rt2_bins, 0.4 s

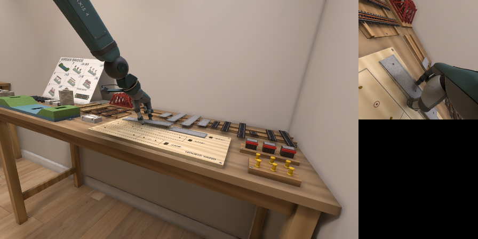R 295 -629 28, -20 -20 -96, 65 -76 3, 26, tips 15 19 124, 15 75 125, 6 44 68. Base. Camera -340 -430 226, 84 -47 -27, -47 -88 8

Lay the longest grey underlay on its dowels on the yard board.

0 128 128 128 128 128 128 164 128 125 129 128 128 128 128 128 128 128 128 128
